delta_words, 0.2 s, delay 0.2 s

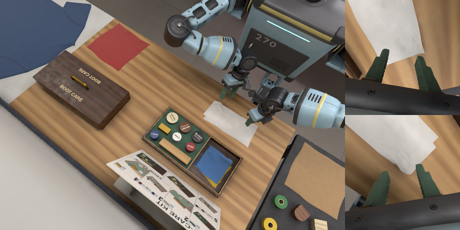R 311 884 514, -17 94 -29, -91 -27 -33, 46. L 416 876 379, 0 100 0, 93 0 37, 46. Base. Camera 969, 5 91 42, 100 -6 0

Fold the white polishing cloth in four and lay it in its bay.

R right 12 down 2 near 5 tipnear 5 cw 15 tipright 4 open 4 L left 28 down 1 near 11 tipaway 3 cw 16 tipright 1 open 4 B500500500
